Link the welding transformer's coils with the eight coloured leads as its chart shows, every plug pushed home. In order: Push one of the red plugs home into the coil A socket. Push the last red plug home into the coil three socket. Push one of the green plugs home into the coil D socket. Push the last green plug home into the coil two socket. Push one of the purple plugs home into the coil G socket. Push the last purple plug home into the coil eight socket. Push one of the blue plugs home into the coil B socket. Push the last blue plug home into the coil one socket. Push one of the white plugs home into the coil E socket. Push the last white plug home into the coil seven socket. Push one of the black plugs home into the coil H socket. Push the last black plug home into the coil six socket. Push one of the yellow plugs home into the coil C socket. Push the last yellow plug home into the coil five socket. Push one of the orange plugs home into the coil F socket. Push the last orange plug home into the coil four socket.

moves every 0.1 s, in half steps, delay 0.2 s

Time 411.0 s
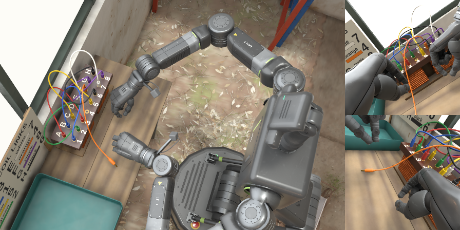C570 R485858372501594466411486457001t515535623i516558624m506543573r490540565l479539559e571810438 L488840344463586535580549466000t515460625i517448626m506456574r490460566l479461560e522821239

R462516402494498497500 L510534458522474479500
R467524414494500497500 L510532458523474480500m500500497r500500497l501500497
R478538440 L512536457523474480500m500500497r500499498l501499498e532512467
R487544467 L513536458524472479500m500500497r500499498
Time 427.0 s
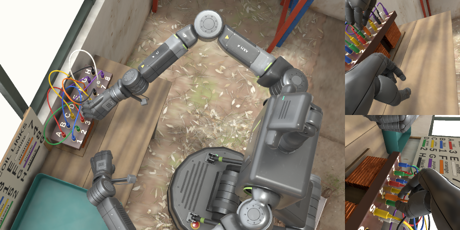C570 R456838375427563528464500407000t515536625i516556626m507544574r490540566l479539559e557777427 L479865332516597518525514404009t515470624i515436626m506456574r490459566l479461560e518809237

Rt502519492i504477491m500500497r500500497l501500497
Rt502513495i503484494m500500497l501501497
Rt501511497i502488496m500500497r500500497
R503502503m500500497r500500497l501501498
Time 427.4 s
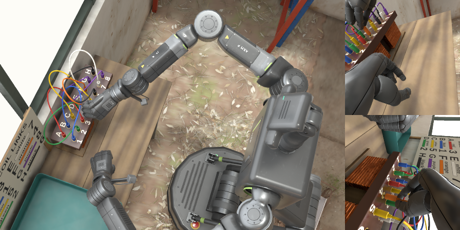C570 R456838375427563528464500407000t515537625i516553626m507544572r490540564l479539557e557777427 L479865332516597518525514404009t515470624i515436626m506456574r490459566l479461560e518809237

R503506503m500500497l500500498
R503510505t502515495i503485494m500500497r500500497l500500498
R503512505t502517494i503483493m500500497l500500498
R505516507t502519493i503481492m500500497r500501497l500501498
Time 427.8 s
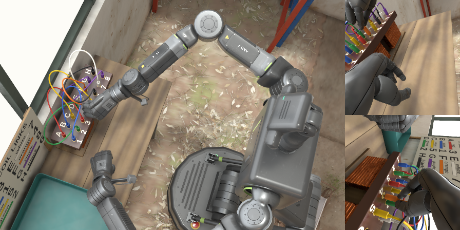C570 R456839375427563528464499407000t514536625i517553626m507544568r490540560l479540554e557778427 L479865332516597518525514404009t515470624i515436626m506456574r490459566l479461560e518809237

R506520508t502520493i503478491m500500497l500501498
R506524511t503522491i504476489r500501498
R505526510t503523491i504474489m500501498r500501498l500501499
R502526507l500501499
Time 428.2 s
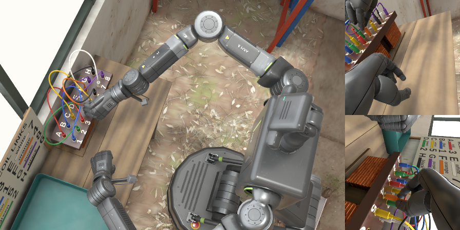C570 R456839375427562527464499407000t514538625i517554626m507544564r490541558l478541552e558780428 L479865332516597518525514404009t515470624i515436626m506456574r490459566l479461560e518809237

Rr500501499
hold
hold
R502506504t503521492i504477490m500500501r499501500 L509486484500492500500t500505500i500494500
